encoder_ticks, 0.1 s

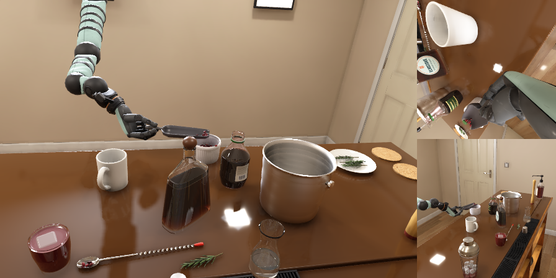R joints 73 54 35 -59 -32 161, 453 -618 99, 100 -5 5, 3 -25 -97, 2, tips 14 37 124, 21 53 125, 5 54 125, -12 43 56, -28 40 51. Torso joints 597. Base. Camera 716 -1482 537, -8 88 -46, 99 13 6
2876,2659,2447,1380,1679,3884,2,14,37,124,21,53,125,5,54,125,-12,43,56,-28,40,51,597,0,0,2048

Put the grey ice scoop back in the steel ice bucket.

2885,2672,2400,1375,1742,3874,0,18,56,117,20,39,119,5,47,122,-12,43,55,-28,40,51,597,0,0,2048
